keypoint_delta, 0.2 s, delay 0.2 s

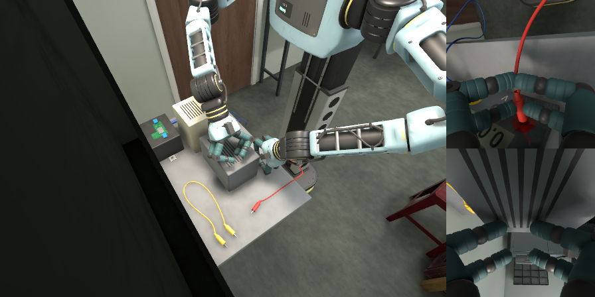R 15 542 352, 33 78 -54, 84 2 55, 22, tips 19 -21 110, 19 17 109, -19 17 109, -19 -17 109. L 102 631 428, -30 84 45, 31 53 -79, 0, tips 19 1 107, 19 -9 109, -19 -11 109, -19 10 108. Base. Camera 662, -3 81 59, 100 4 0

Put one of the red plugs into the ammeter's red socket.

R500515500491498492517496509t500498504i500512506m500500500r500500500 L488500492500500500500500500t500490489i500513490m500520482r500481483
